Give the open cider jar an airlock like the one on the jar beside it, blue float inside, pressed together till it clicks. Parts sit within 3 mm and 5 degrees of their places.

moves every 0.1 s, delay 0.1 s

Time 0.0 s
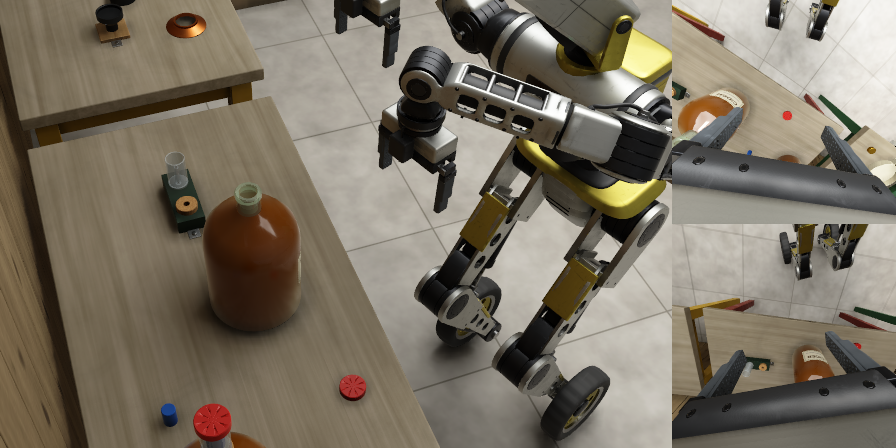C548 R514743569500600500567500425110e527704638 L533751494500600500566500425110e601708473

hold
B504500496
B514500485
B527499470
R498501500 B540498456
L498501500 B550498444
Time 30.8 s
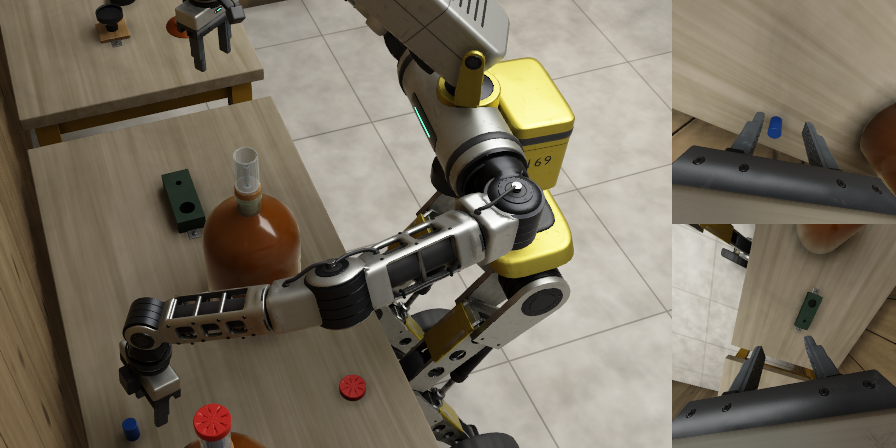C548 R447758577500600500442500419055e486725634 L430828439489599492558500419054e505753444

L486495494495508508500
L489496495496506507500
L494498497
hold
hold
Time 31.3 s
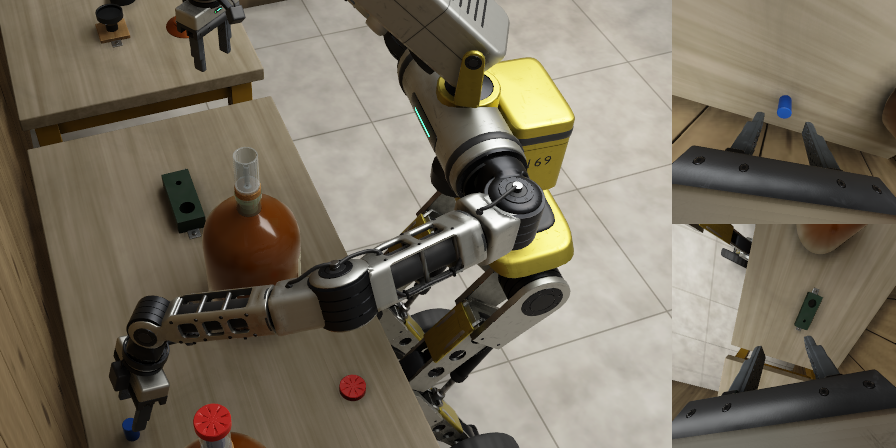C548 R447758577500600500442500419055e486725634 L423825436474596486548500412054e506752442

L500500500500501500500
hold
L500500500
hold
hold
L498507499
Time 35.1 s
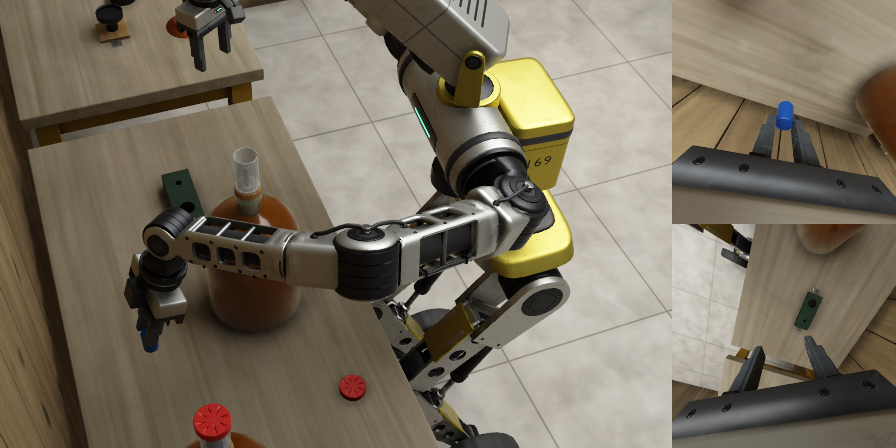C548 R447759577500600500442500419055e486725634 L432792453474595486547500412023e514728438

L516459527e509473507
L517460528
L518462530
L518464531
L519465532
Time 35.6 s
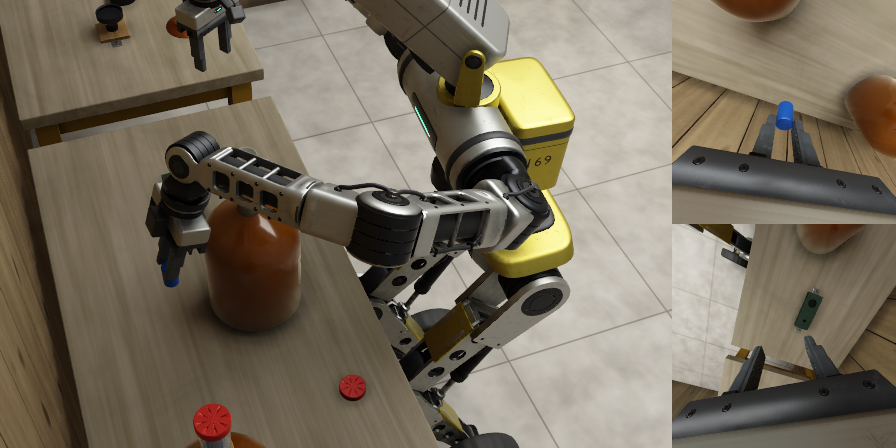C548 R447759577500600500442500419055e486725634 L441770469474595486547500412023e518714442

L520466534
L521468535
L521469535
L521471535e507481520
L520473534
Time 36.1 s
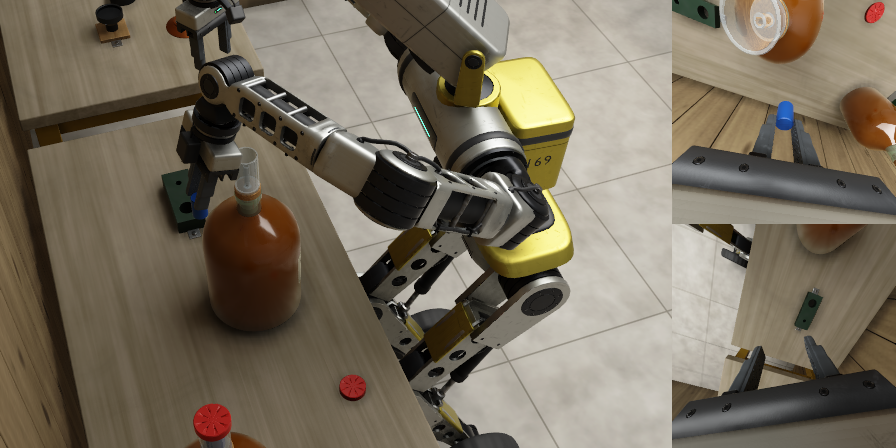C548 R447759577500600500442500419055e486725634 L452751488474596486547500412023e522704449

L517477530
L514481523
L510487516
L507492511
L503496505
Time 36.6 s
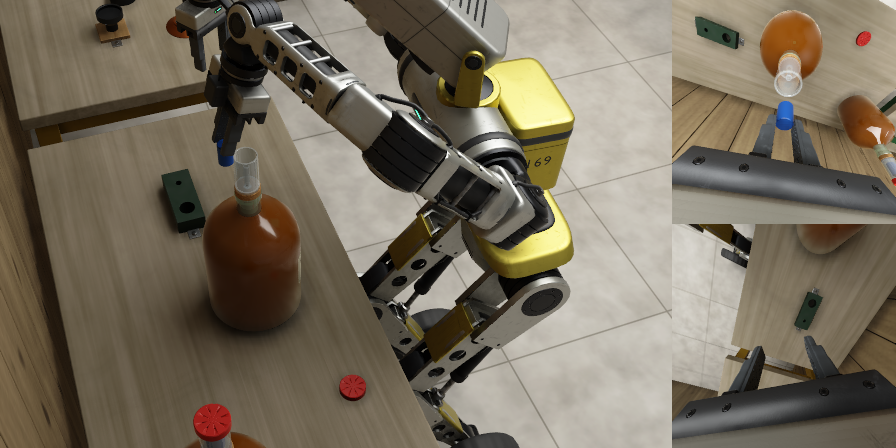C548 R447758577500600500442500419055e486725634 L461739502474596486547500412023e524697458

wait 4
L500500500
hold
hold
L507500504
L513501507
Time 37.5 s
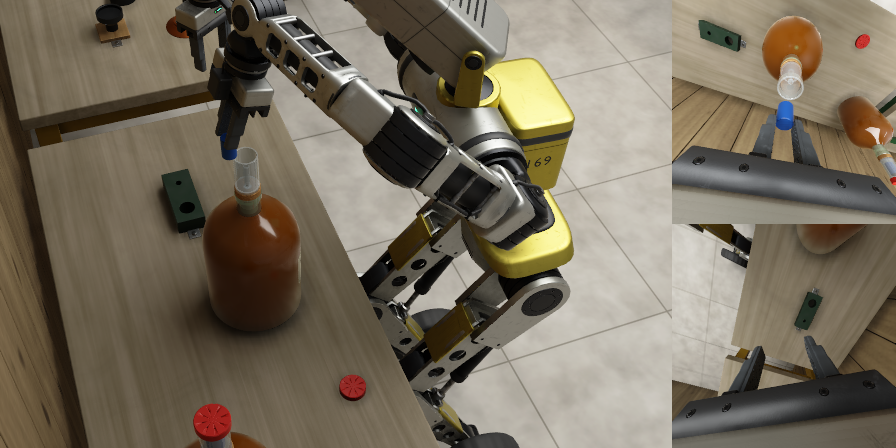C548 R447759577500600500442500419055e486725634 L462738504474596486547500412023e524697459

L514503507
L511505505
L506507503
L502509501
L500513500
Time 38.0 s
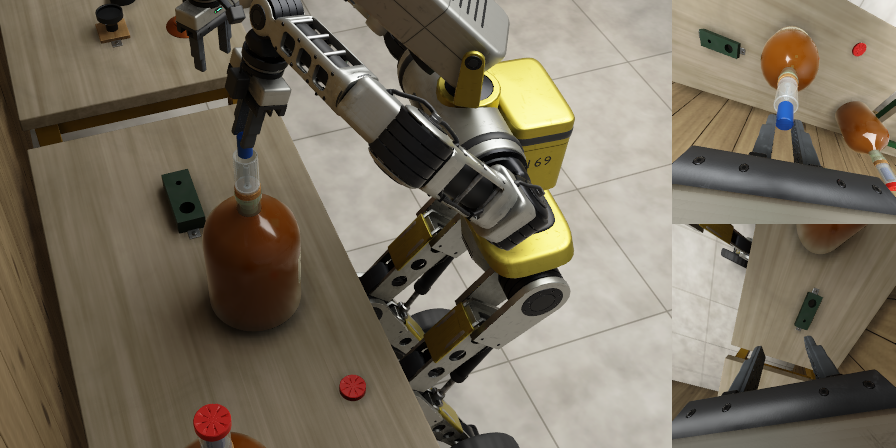C548 R447758577500600500442500419055e486725634 L467741507474596486547500412023e526696458

L500515500e499501498
L500514500
L500511500500500500515
L500507500
hold
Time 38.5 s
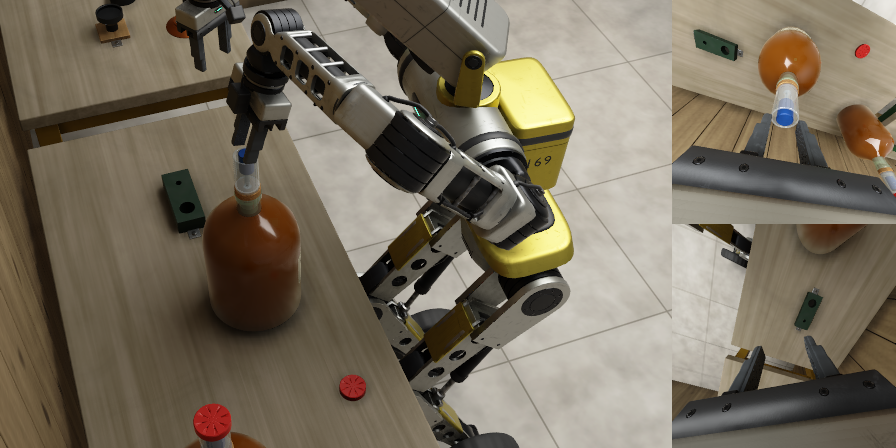C548 R447759577500600500442500419055e486725634 L467748507474596486547500412038e525697457

hold
hold
hold
L501491498
L505482494500499500534
L516483483501498499500
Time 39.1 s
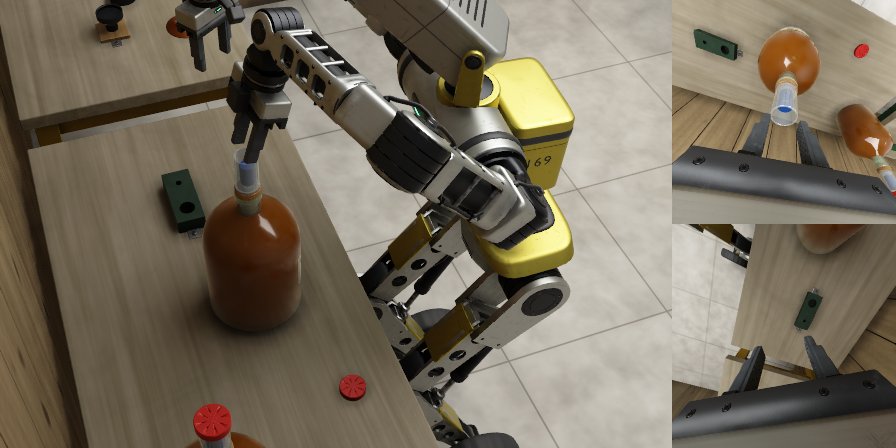C548 R447759577500600500442500419055e486725634 L468745506474596486547500412038e525697457

L526489471501498498500
L532498464502497497500e527501465
L533507463502497496500e528506464
L531519466502497496500e525512465
L528530470502497496500e521516467
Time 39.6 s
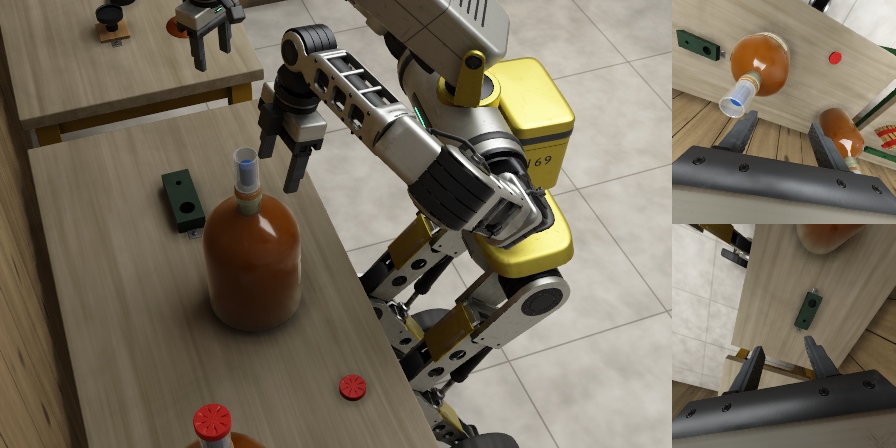C548 R447759577500600500442500419055e486725634 L483744490479597488551500414072e538697442

L523538475502497496500
L519543479502496496500
L517546483502496496500
L516547484502497496500e506520482
L515547485502497496500e507520483
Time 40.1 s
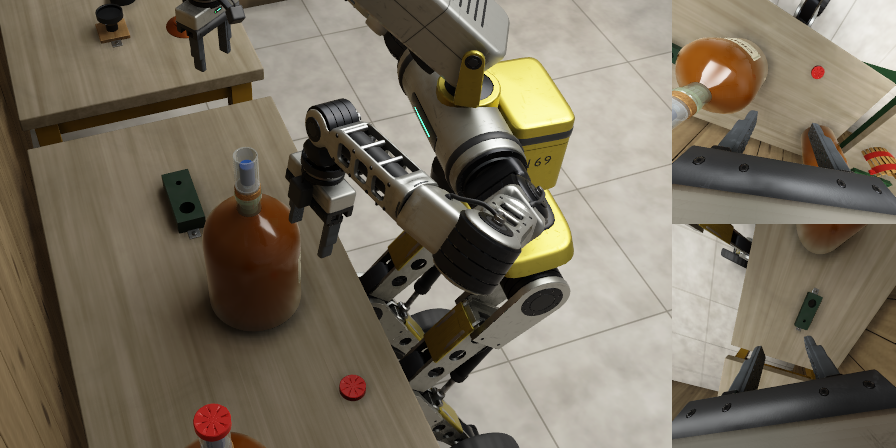C548 R447759577500600500442500419055e486725635 L495767478486599491557500418072e546708426

L515546485502497496500e506522483
L515546484502497497500e507524483
L515547484502496497500e508525483
L515547485503497497500
L515547485503497497500e509534485
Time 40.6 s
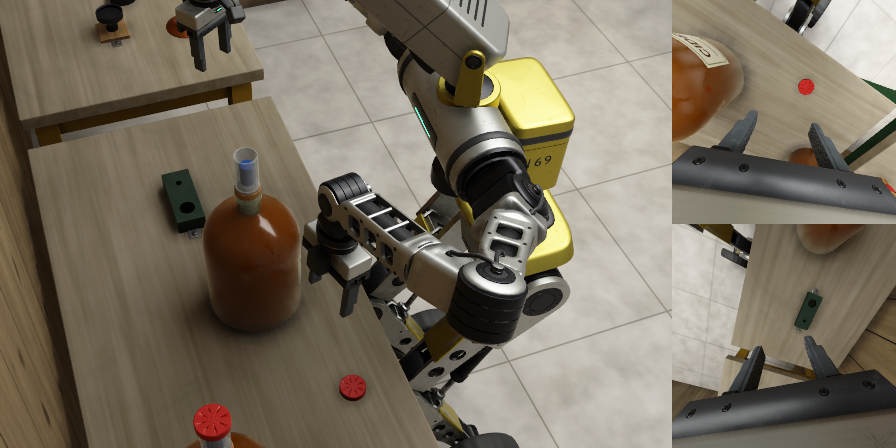C548 R447759577500600500442500419055e486725635 L503793469493600495562500421072e550721417

L515546485502497497500e510538485
L515546485502497497500e512541487
L514545485502497497500e515538489
L512543486502497498500e515533493
L509538490e510524496
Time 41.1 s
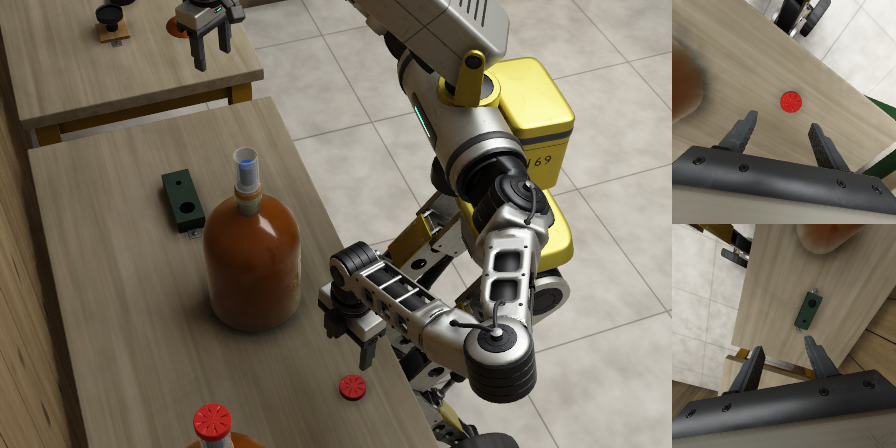C548 R447758577500600500442500419055e486724635 L511819461499600499566500425072e556741410

L505531495e501515499
L502522498
L501514499500500499500
L500506500
hold
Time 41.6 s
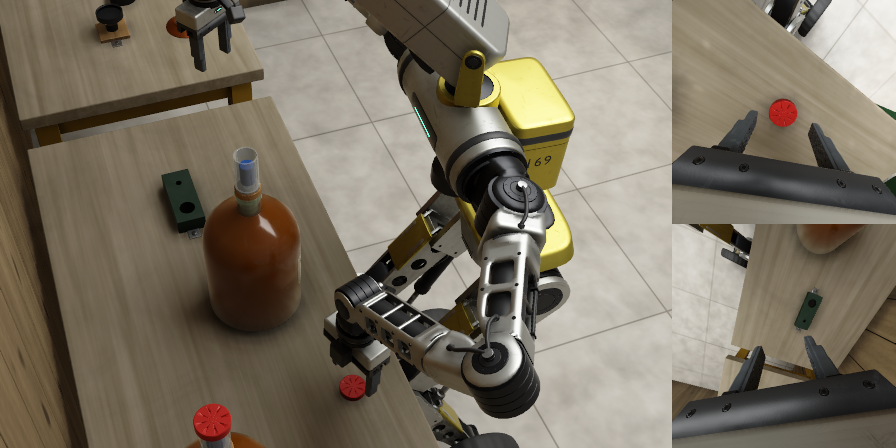C548 R447758577500600500442500419055e486725634 L513832459501600500567500426072e557749409

hold
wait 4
L499508500
Re500500500 L499515500e498512500
L500518500
L500518499
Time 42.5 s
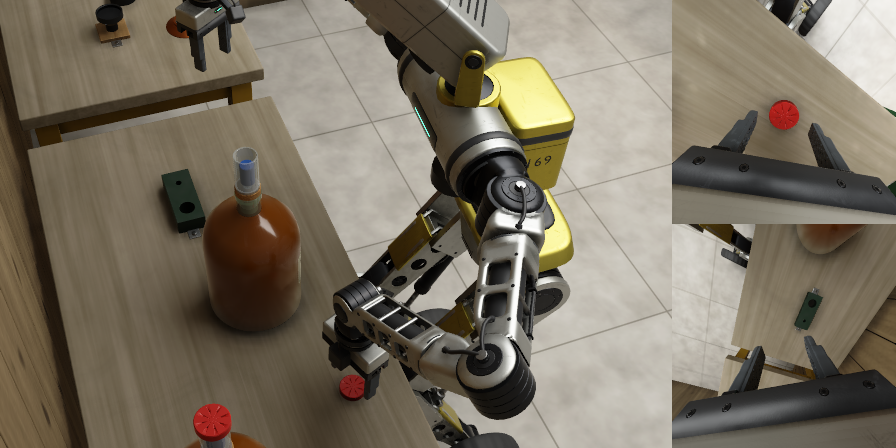C548 R447759577500600500442500419055e486725634 L513835459500600500567500426072e556752409

L499515500
L500510500
L500505500
L500501500
hold
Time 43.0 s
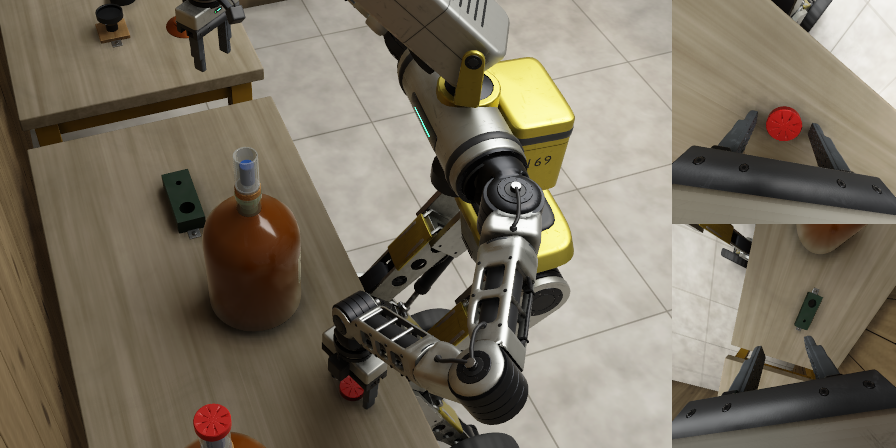C548 R447758577500600500442500419055e486725634 L513842459500600500567500426072e554755409

L500500500500500500462
L500500500
hold
hold
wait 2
L500490500
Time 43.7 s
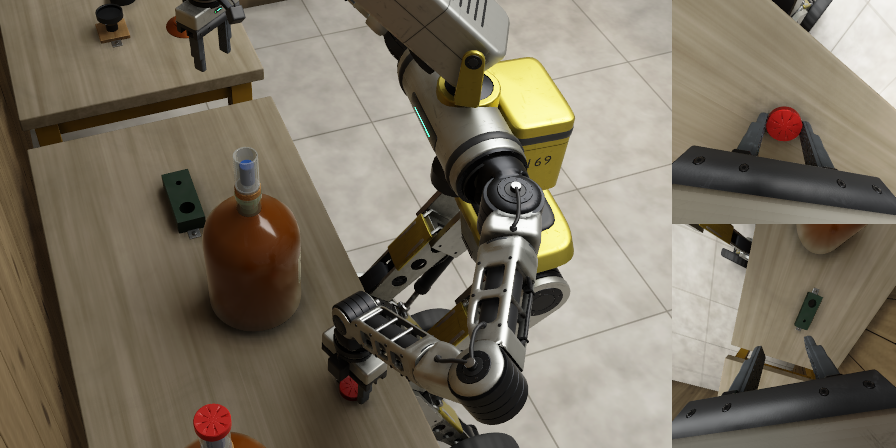C548 R447759577500600500442500419055e486725634 L513842459500600500567500426045e554755409

L498478501
L493466504
L488458507
L484454509500500500500e490480503
L483452511
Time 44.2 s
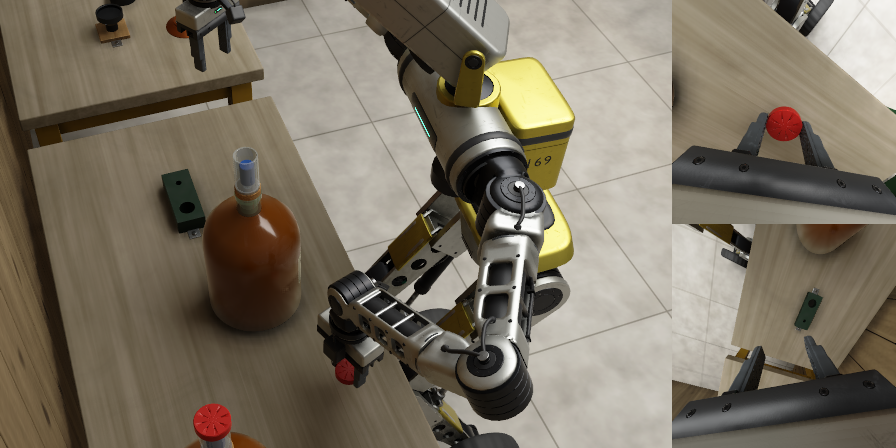C548 R447759577500600500442500419055e486725634 L510828460500600500567500426045e555750409

L482452511
L482452510
L482451510
L482451511
L482452511e484474512
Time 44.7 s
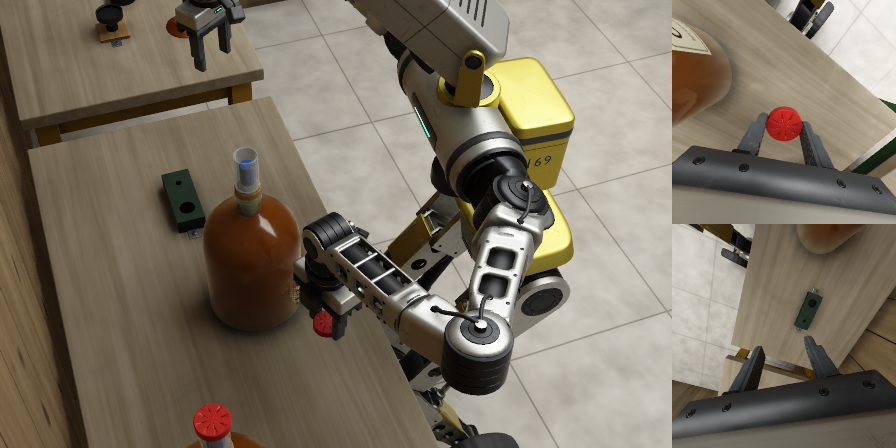C548 R447759577500600500442500419055e486725634 L500801466500600500567500426045e548739412

L482452510
L482452510
L482452510
L482452511
L482452511e485476519
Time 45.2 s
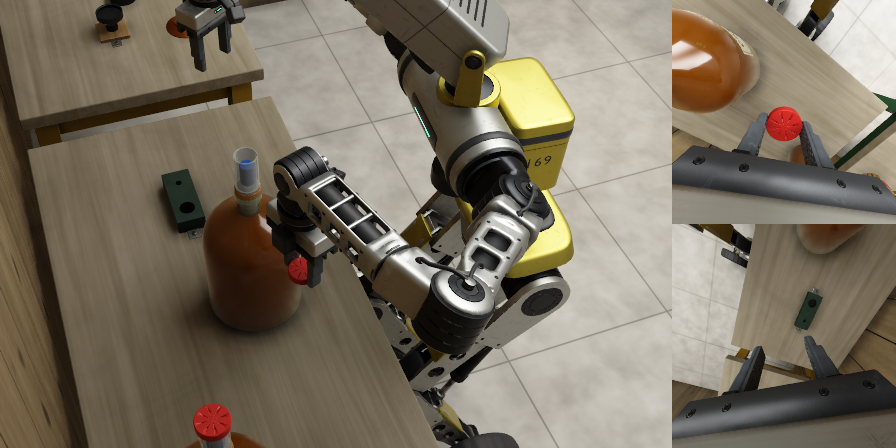C548 R447759577500600500442500419055e486725634 L490774471500600500567500426045e539726419

L480454514e484475523
L478457518e481477527
L475463525
L472470531
L470480535
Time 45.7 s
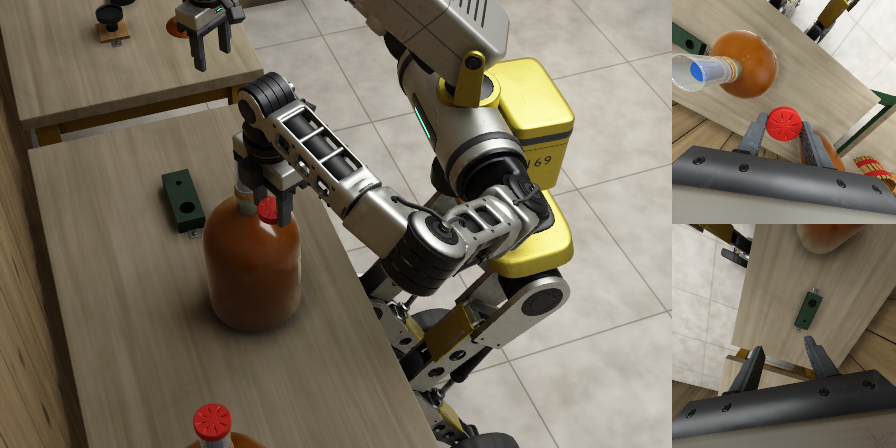C548 R447759577500600500442500419055e486725634 L479749481501600500567500426045e528714433

L471490537
L475498533
L481502527
L487503519
L492503512e495498512
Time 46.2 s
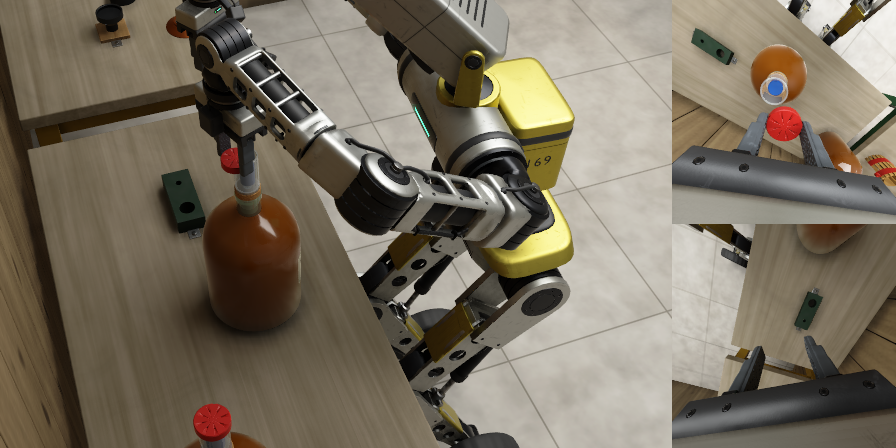C548 R447759577500600500442500419055e486725634 L464744499501600500567499426045e515710452

L496502506
hold
hold
hold
hold
hold
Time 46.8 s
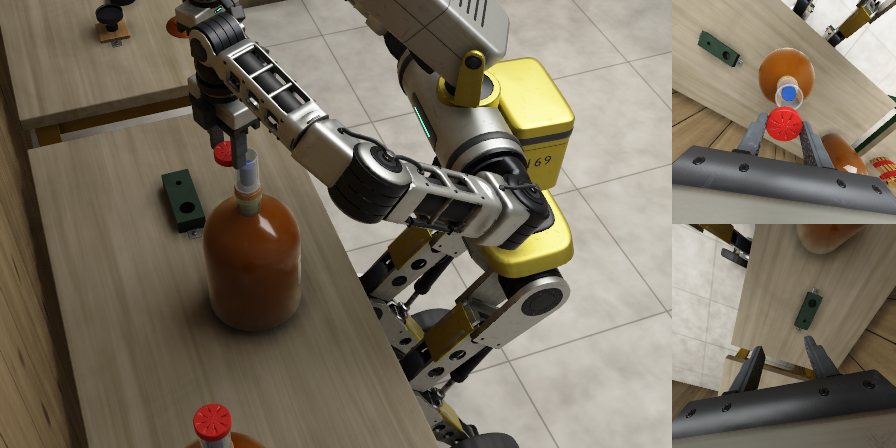C548 R447759577500600500442500419055e486725634 L462745502500600500567500426045e513710456

hold
L506501505
L512502510
L513504511
L511506509
L506508505
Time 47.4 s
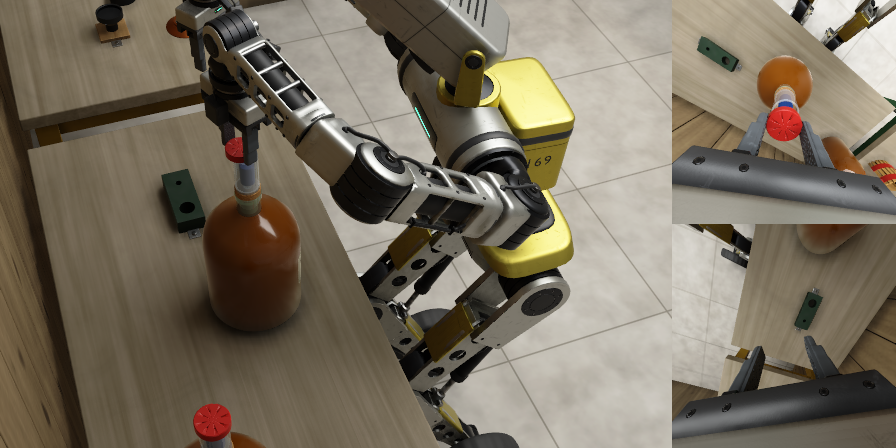C548 R447759577500600500442500419055e486725634 L467746506500600500567500426045e514709455

L502510502
L501512501
L500513500
L500514500
L500516500
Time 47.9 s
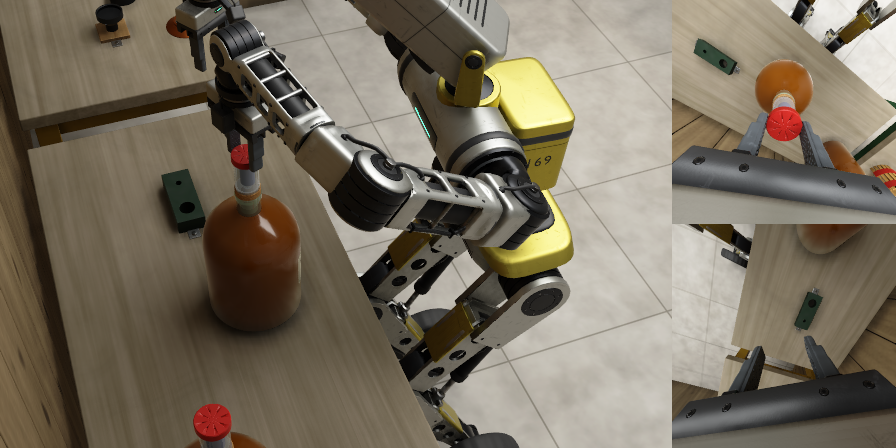C548 R447758577500600500442500419055e486725634 L468751507500600500567500426045e514711453

L500518499
hold
hold
hold
L500508499
L500500499
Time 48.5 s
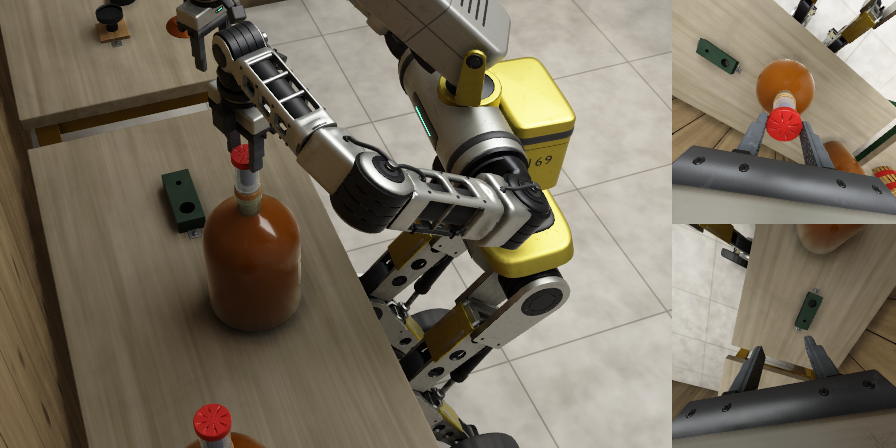C548 R448759577500600500442500419055e486725635 L468751507498600501567502426045e514711453

L500498499
hold
hold
hold
hold
hold
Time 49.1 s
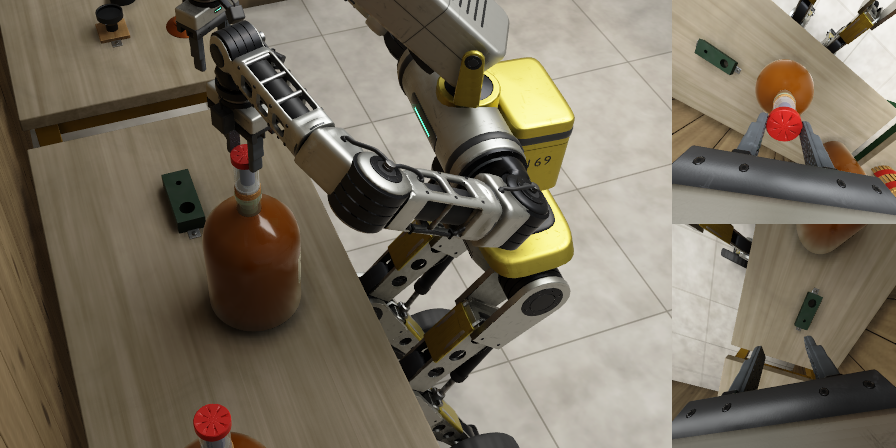C548 R447758577500600500442500419055e486725634 L468751507500600501567501426045e514711453

hold
L500498499499500500517
hold
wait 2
L500495501
L501487500
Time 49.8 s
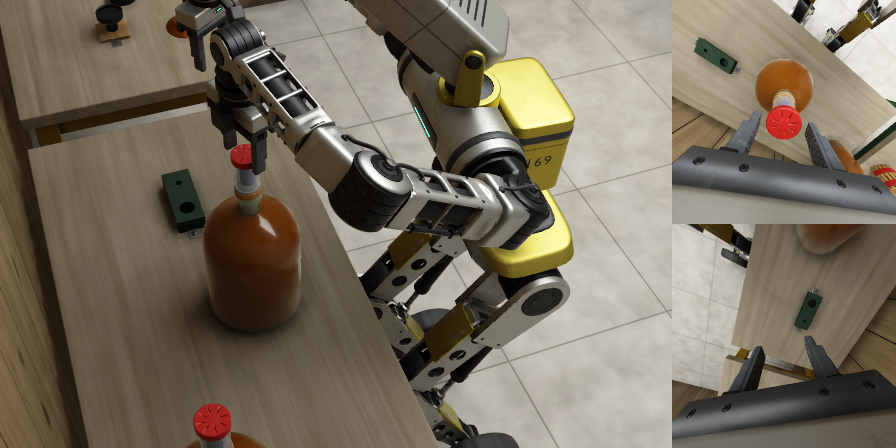C548 R447758577500600500442500419055e486725634 L467751507499600500567500426062e514711453

L503482493e507491500
L505482481
L509486468
L511491459
L512494456e524496472
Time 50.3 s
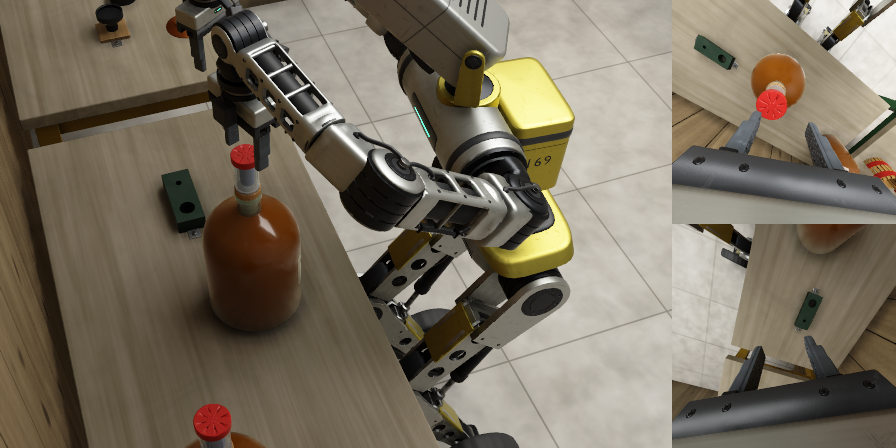C548 R447759577500600500442500419055e486725634 L470742499500600500567500426062e518708449

L512495458e526495475
L511496464e520500478
L508498470500500499500e516501483
L506498477e514498490
L505498485e511497494
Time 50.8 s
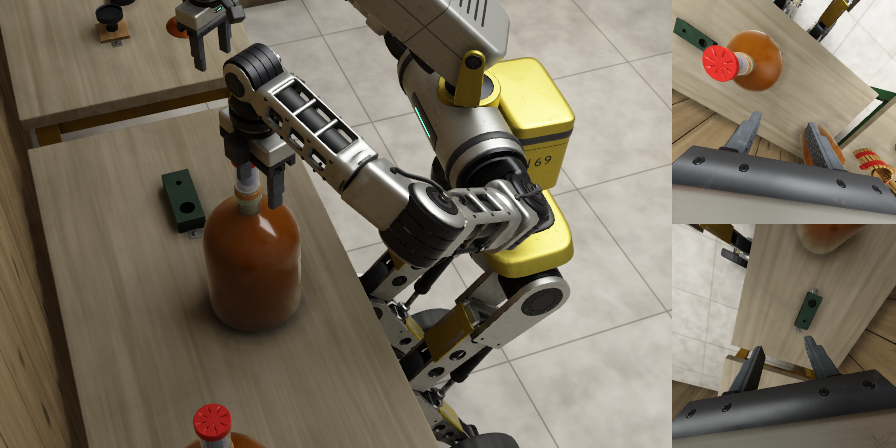C548 R447758577500600500442500419055e486724635 L476740478500600500567500426062e530708436

L502499491e507497497
hold
L500500499
hold
hold
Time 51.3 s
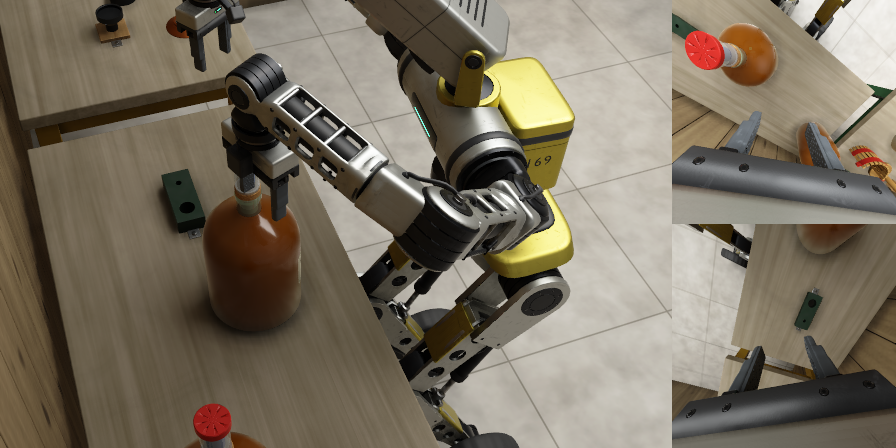C548 R447759577500600500442500419055e486725634 L477739473500600500567500426062e534707434

hold
hold
hold
hold
hold
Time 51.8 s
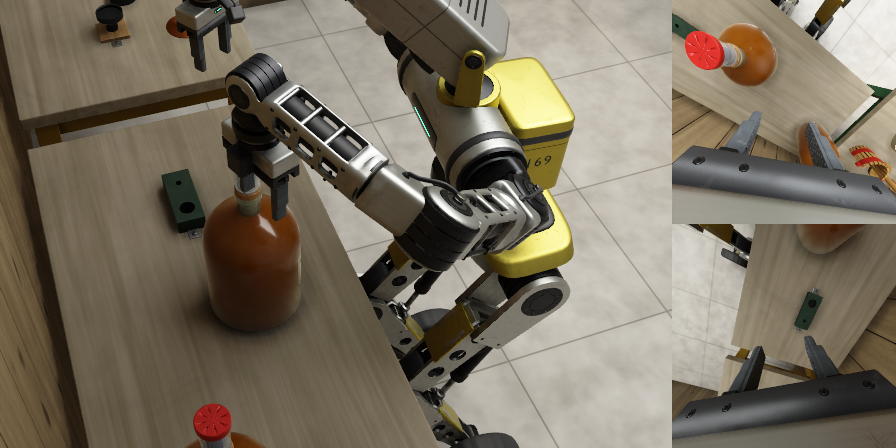C548 R447759577500600500442500419055e486725634 L477739473500600500567500426062e534707434

hold
hold
hold
hold
hold
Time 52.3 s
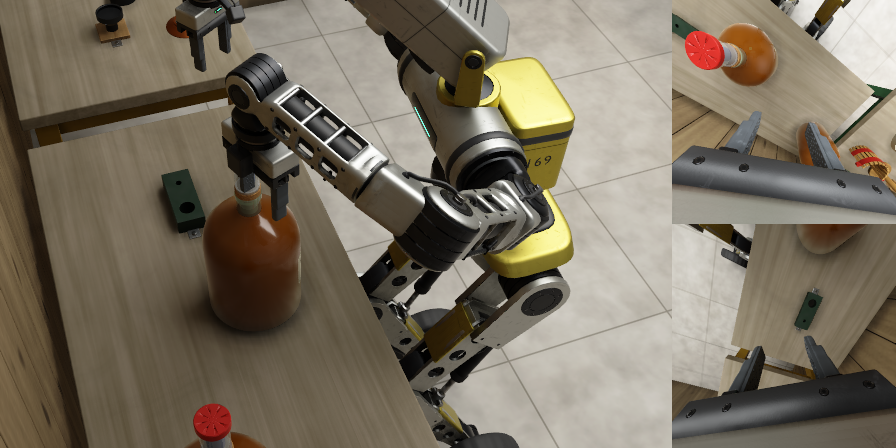C548 R447759577500600500442500419055e486725634 L477739473500600500567500426062e534707434

done
